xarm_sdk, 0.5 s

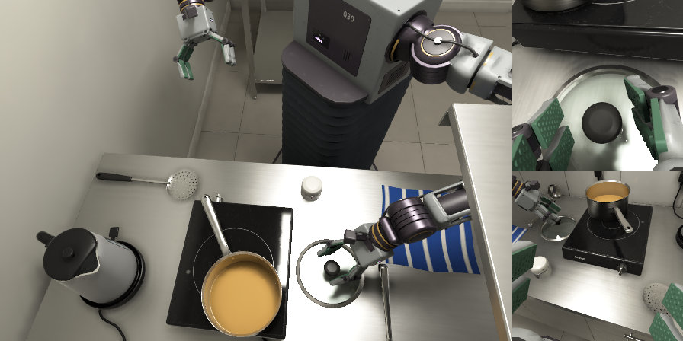R 465 -91 323, 33 75 -56, 76 -57 -31, 112. L 500 432 78, 59 -21 -78, -33 -94 1, 62. Camera 731 503 901, -26 -43 -86, -78 62 -7
right.set_servo_cartesian([465.2, -91.4, 323.5, -151.6, -50.0, 30.9])
right.set_gripper_position(849)
left.set_servo_cartesian([500.2, 432.4, 77.8, 179.5, -38.7, -19.2])
left.set_gripper_position(473)

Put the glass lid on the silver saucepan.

right.set_servo_cartesian([465.1, -91.4, 323.6, -151.6, -50.1, 30.9])
left.set_servo_cartesian([508.8, 429.5, 68.1, 180.1, -38.8, -19.0])
left.set_gripper_position(410)
